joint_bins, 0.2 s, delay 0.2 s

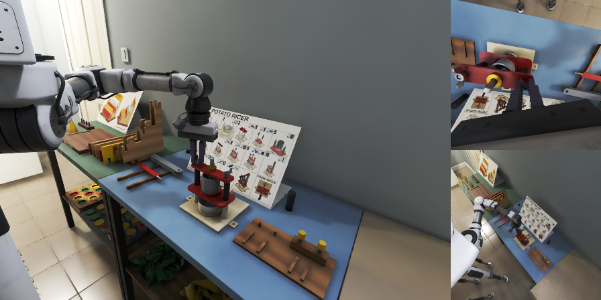R joints -42 95 84 129 -98 -92 84, 581 -143 170, 0 0 -100, -16 99 0, 14. Torso joints 643. Base. Camera 66 -458 456, 85 37 -38, 42 -91 6

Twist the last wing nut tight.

128 128 128 128 128 128 128 65 128 128 128 128
